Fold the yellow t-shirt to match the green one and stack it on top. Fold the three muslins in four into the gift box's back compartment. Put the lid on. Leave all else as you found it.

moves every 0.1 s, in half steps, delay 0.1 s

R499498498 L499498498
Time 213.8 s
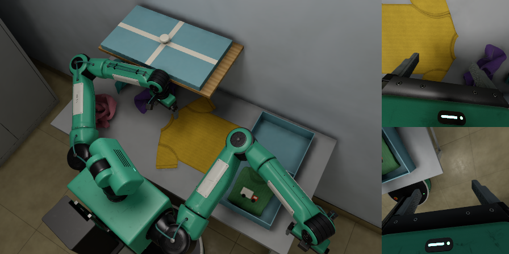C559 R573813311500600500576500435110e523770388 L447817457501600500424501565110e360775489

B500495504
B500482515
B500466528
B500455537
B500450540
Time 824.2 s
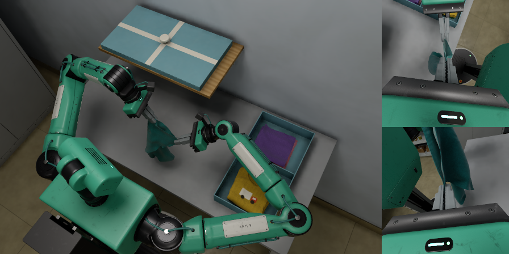C559 R461788403410544505513516598002e559776322 L446759409542588479466494406002e361756472

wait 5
R498496501502500496500 L494498501498496501500
R499492503505502493500 L492498507497492502500
R499486505505506488500 L488498512493486504500
R500482507505508485500 L486498515492482507500e478498501
R502480511506508483500 L483496519492480507500e475496501
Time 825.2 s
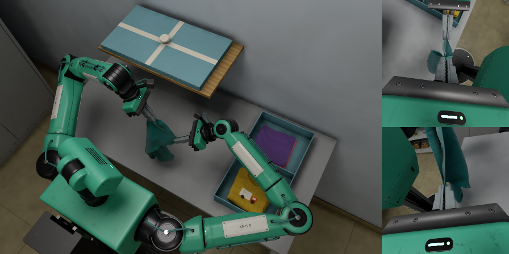C559 R462786404413549509517512598002e559774322 L444759411541589479474489404002e359756472

R502478511508508482500 L483496522492480507500e475498501
R500478512508508482500 L483496522491480508500
R498478513508510482500 L483496522491480508500
R498476513505510481500 L484496523491478508500
R498474513501508481500 L484496523491478508500
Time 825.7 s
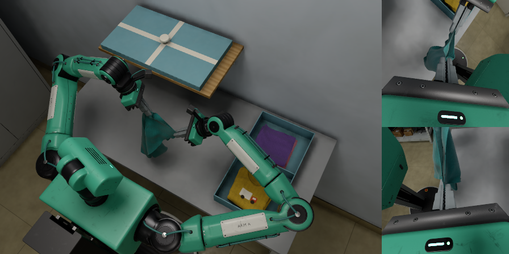C559 R462780408424562519526502597002e558765323 L441759418539590479494480402002e352755472

R496474514496510481500 L482494524492478507500
R495474515493510481500 L481494527492478507500
R494472517492510479500e481444532 L481494527493478508500
R491472519492510479500e478440534 L482496529493480508500
R489472520495510480500 L482496529493480508500
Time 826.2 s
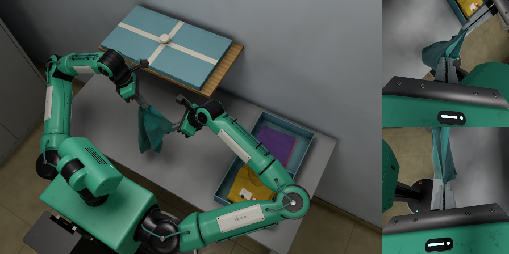C559 R461773412439576522534501594002e554752330 L436758425537591480516473405002e346755472

R488472519493510481500 L482496529493478508500
R489470520493510481500 L481494527493478508500
R489470520493510481500 L481494527492478507500e475496496
R488472519491510480500 L483496526492478507500e475496496
R488472519491508480500 L482496524492478507500
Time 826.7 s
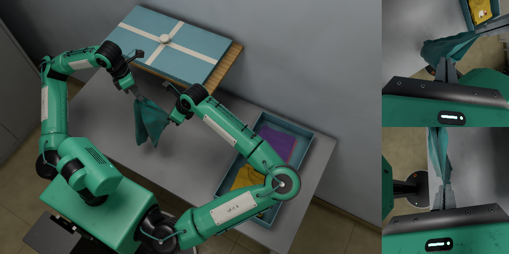C559 R459766418456587521543500590002e547737340 L432757433534592480536468413002e339755471

R488472519491506480500 L482496524494480506500
R488472519491506480500 L484496523494480506500
R486472520490506483500 L485496522494480506500
R488474519491506484500 L486496520494480506500
R490478515494506485500e460466523 L488498516496484505500
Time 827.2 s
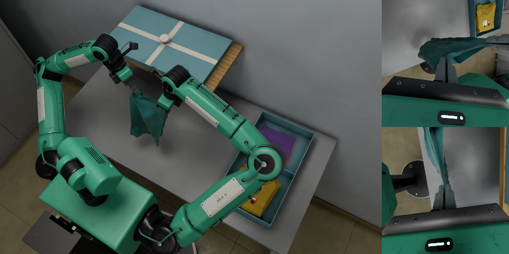C559 R455759424473595514549501587002e535724350 L428756440533592480554465424002e334755470

R493484508496504489500e470474515 L492498510498490504500
R497490502 L495498503499494503500
hold
hold
hold
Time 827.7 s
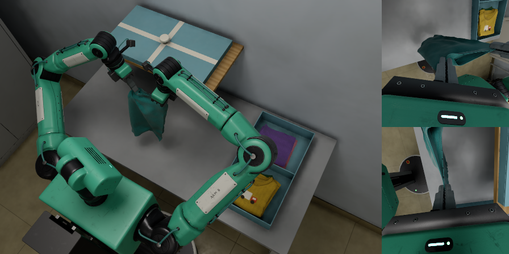C559 R454756426479597512551500586002e529719354 L426756443532593481560464428002e332755470

hold
hold
hold
hold
hold
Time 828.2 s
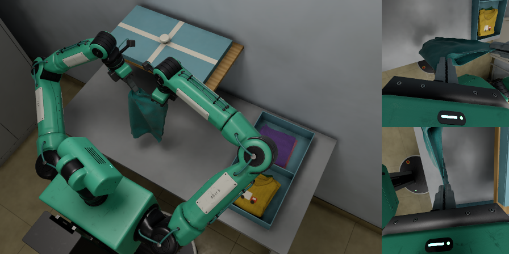C559 R454756426479597512551500586002e529719354 L426756443532593481560464428002e332755470

hold
hold
hold
hold
B500497501
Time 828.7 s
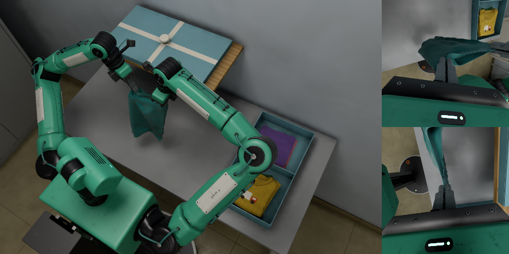C559 R454756426479597512551500586002e529719354 L426756443532593481560464428002e332755470

B499491502
B498482503
B498474505
B497465507
B496458509
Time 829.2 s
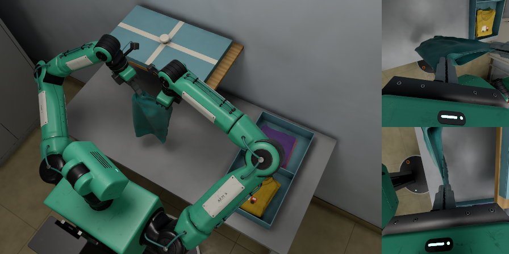C559 R459756422479597512550500587002e534719351 L432756438533593481561464429002e336754465

B496451510
B496446511
B496441512
B495436513
B495433514
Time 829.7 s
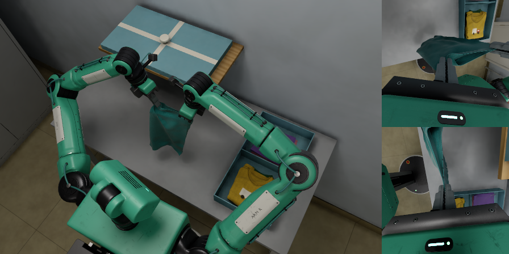C559 R479756408479597511546500589002e555719341 L451756423533593483564464432002e353755447

B494431514
B494430514
B495430514
B495430514
B495432514
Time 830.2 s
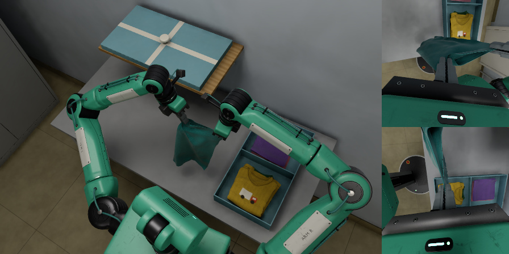C559 R506756391478597510541500591002e585719328 L477756404534593485567464435002e378755423

B495436513
B495440512
B495445511
B496451511
B497456509
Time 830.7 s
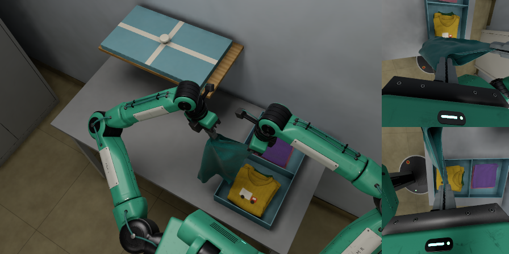C559 R531756377477597509537500593002e613719317 L501756388535593486570465438002e401755403

B497463507
B497472506
B498481504
B499489502
hold
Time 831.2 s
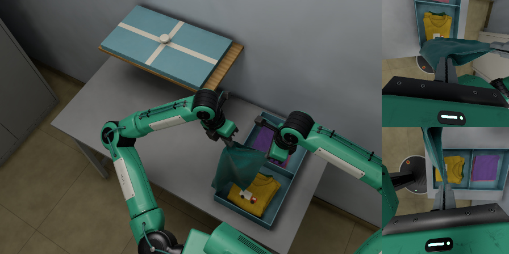C559 R543756370477597509535500594002e628719312 L513756381535593487572465440002e414755392

hold
hold
hold
hold
R502498496
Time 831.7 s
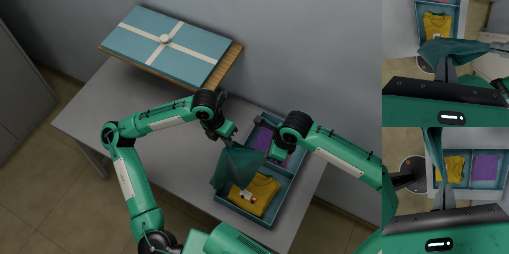C559 R542756371477597508535500594002e629719312 L512756382535593487572464440002e415755392

L501498497
hold
R506498503502502499500 L506498506502500499500
R515498510502504499500 L515498514
R524498518502506496500 L527500526504500500500
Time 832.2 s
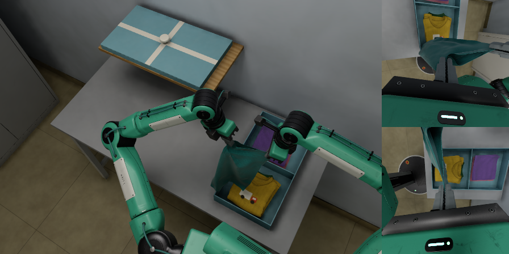C559 R543756371478597509536499593002e629719312 L513756383536593487571464440002e415755392

R532500527504506495500 L537500536507502500500
R538500533504508495500 L541500543508502498500
R539498535504510495500e500500500 L543500546508502498500e536496509
R538498538505510493500e497498499 L543498546508500498500
R538496538505508493500e498500504 L542498545508500498500
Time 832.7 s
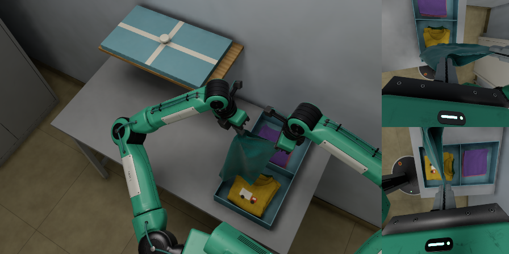C559 R552756381482598514542495590002e630720312 L524757394537593491570467437002e423754395

R539498540506508494500e500504507 L542500547510502497500
R539500540506510494500e498504508 L543502549510502497500
R540500541506510494500e494504510 L543500549508502498500
R539498542505510493500e493504511 L541500550508500498500
R539498542506508494500e492506514 L538500549510500497500
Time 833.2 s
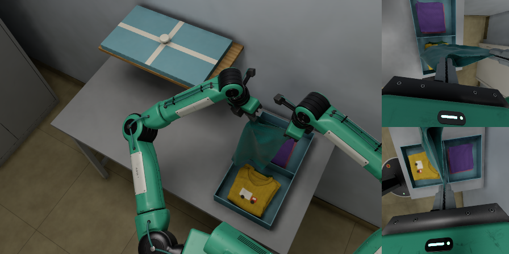C559 R563756392489598519549489586002e629720313 L536757408539592497568469433002e434753397

R537498543506506494500e494508513 L538500549511500498500
R538500545507502496500e495510515 L540502548511500498500
R539502547507502496500e495510515 L540504548511500496500
R539504547509502495500 L539506551511500496500
R537506548509500495500 L537506552510500497500
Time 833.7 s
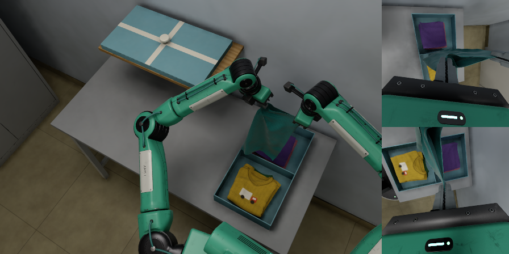C559 R573757405494597524552482583002e628722316 L547758422541591505567474430002e443753398

R538508549507500496500 L537508552510500497500
R539508551507500496500 L538510549511500496500
R539510551509500495500e490514522 L536510551511498496500
R538510549509502495500e487512521 L536512551511498496500
R535510549507502496500e485516525 L534512550511500498500
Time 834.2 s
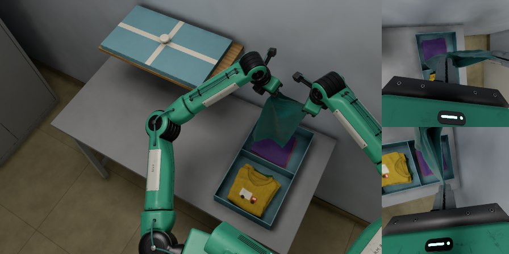C559 R584760420498595531551475582002e627726321 L557761436544589513566478428002e454754399

R535512549507500496500e486520527 L532512546511500498500
R529510541507500496500 L528508539510500497500
R520506530 L519506528
R511502515503500498500 L506502515503498498500
hold
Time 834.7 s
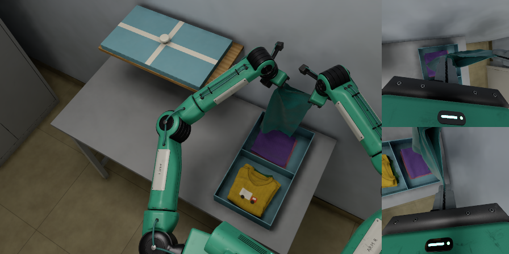C559 R592763431501594535551470580002e624729326 L565764447546587518565481426002e463754398

hold
L498496497
hold
hold
R499498498
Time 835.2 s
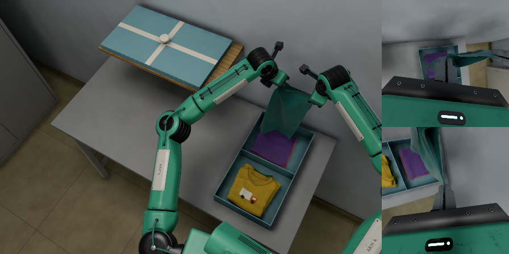C559 R592763431501593535551469580002e624729326 L565764447546587519565481426002e463755398

hold
hold
hold
hold
hold
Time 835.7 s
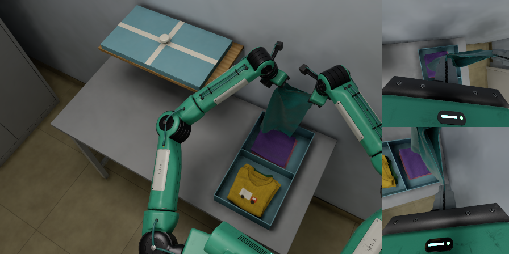C559 R592763431501594535551469580002e624730326 L565764447546587519565481427002e463755398

hold
hold
hold
hold
hold
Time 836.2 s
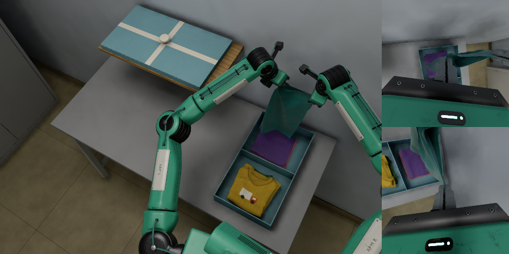C559 R592763431501594535551469580002e624730326 L565764447546587519565481427002e463755398

hold
hold
hold
hold
hold
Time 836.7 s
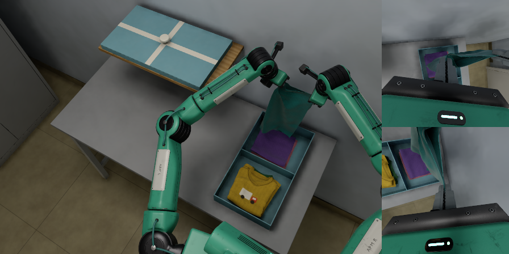C559 R592763431501594535551469580002e624730326 L565764447546587519565481427002e463755398

hold
hold
hold
hold
hold
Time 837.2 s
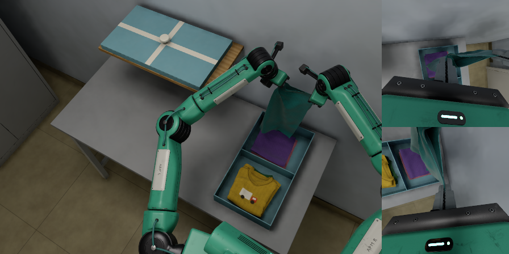C559 R592763431501594535551469580002e624730326 L565764447546587519565481427002e463755398

hold
R504500502 L505502509503500501500
R506506510 L511506519
R509514516 L516510528505500501500
R511518519 L517514534507500500500e535498496
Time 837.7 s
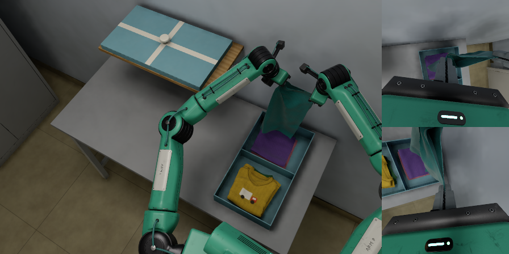C559 R593764433501594535551469580002e623730327 L567765450546586520565482426002e465755398

R510520517 L516518532507500500500e532500495
R507520512502500499500 L514518529507500500500
R505522509 L510520522508500502500
R505524504 L507522517510500501500
R503526501502502499500 L503524510509498499500
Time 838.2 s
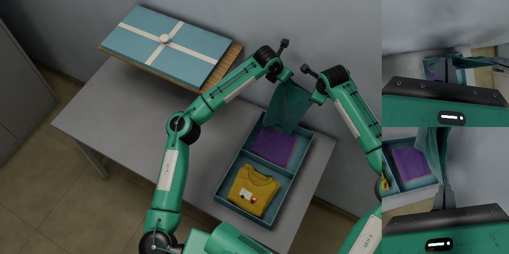C559 R595770438501593536551469580002e622734330 L571771458546585525564488425002e471755397

R502526499e502510503 L500526504507500500500
R498528492500500500500e504508502 L494528497504500502500
R494530485498498501500 L491528489499500503500
R491526480497500502500 L486526480497500502500
R488522475496500500500 L483522475495500503500
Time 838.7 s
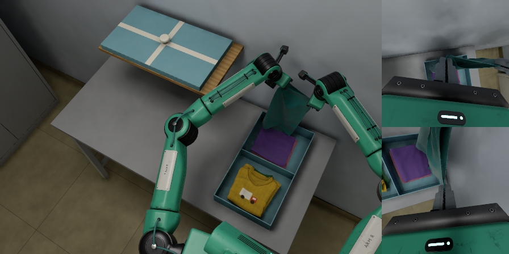C559 R595778437501593536551469580002e625736329 L571779458545585527564490424002e469760399

R486518471 L480518470495500503500
R485516470498500501500 L481516467495500503500
R485518470497500502500 L479518468495500503500
R487520473497500502500 L480520470496500505500
R486520476497500502500 L481522472494500506500
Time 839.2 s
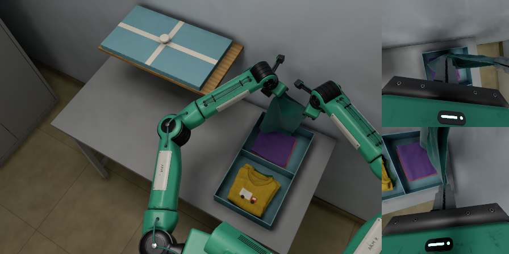C559 R591784430500594533551471581002e628738327 L567784451543587523564489424002e462764400

R486520476497500502500 L481520472493500504500e485506502
R488520475497500502500e504504500 L483520471495500503500
R488520475497500502500e507504496 L481522472495500503500
R486520476497500502500e504506500 L483522471495500503500
R486524476497500502500 L482524473
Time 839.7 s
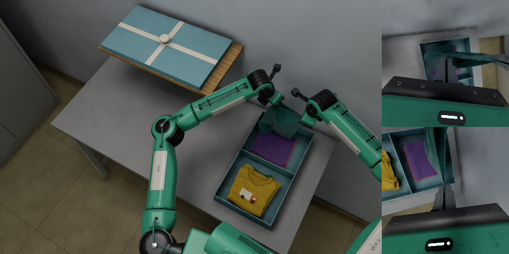C559 R588790424498595531552475582002e631738325 L562791444540589519564487425002e456766401

R489522477497498502500 L482524473497500502500
R489522477495498503500 L484524472495500503500
R489522477 L484522472
R487524478496500500500 L482524473497498502500
R487524478496500500500 L482524473497498502500
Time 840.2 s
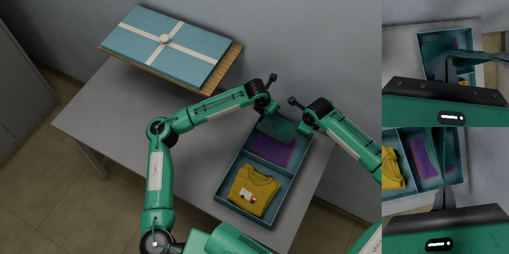C559 R584797419496596527552479583002e634741324 L559798437539591516564486425002e451770401

R487524478497500502500 L483524475497500502500
R489524477497500502500 L485524474498500504500
R489524477495500503500e502510503 L485526474496500505500
R489524477e502510503 L485526474495500503500
R487524478497500502500e502510503 L483526475495500503500
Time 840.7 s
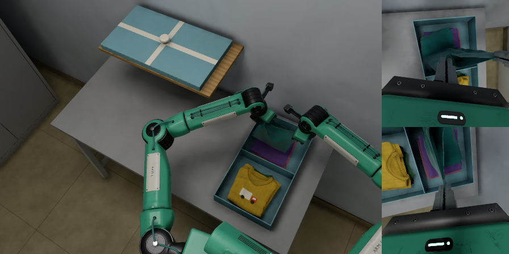C559 R581804414494597524552483584002e635743323 L555805431537592513565484426002e446773401

R487524478497500502500e502510503 L484524477
R490524478497500502500e502512503 L486524476497498502500
R489526477495500503500e504514502 L486526476495498503500
R489524477 L486526476495500503500
R487524478497498502500 L486526476495500503500
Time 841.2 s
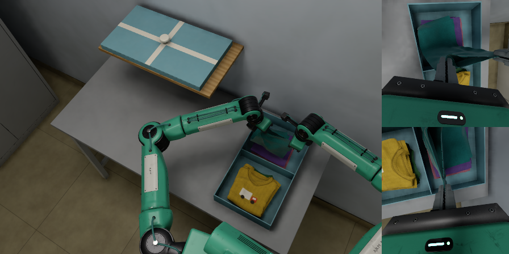C559 R578812408492598520552487584002e637745323 L551812425535593509566483427002e442777401

R487524478497498502500 L486526476495500503500
R490522478497500502500 L485524479496500505500
R491522480497500502500 L486524480
R493518483497500502500 L490518483497500502500
R495512487 L493512488
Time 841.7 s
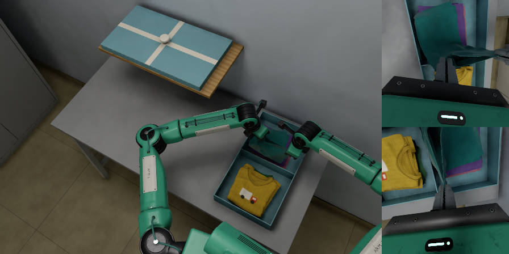C559 R575818403490598517552490585002e638748323 L548819419533594506566481427002e439781401

L496506493
hold
R499498498
hold
hold
hold
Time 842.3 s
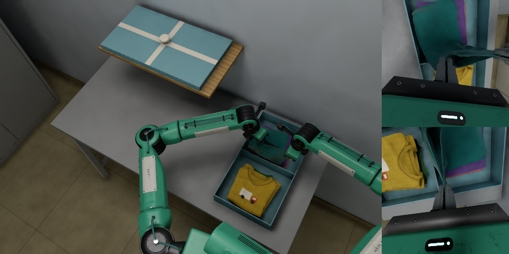C559 R574820402490598517552491585002e639749323 L547821418533594505566481428002e438782400

R502500503 L500500504
R505504509498498501500 L504504511501498502500
R506510515 L507510519
R508514521497496499500e488512519 L509514523502498503500e519498505
R508514525497496499500e484514521 L508514525502498503500
R508514525497496502500e486518520 L509514527502498503500
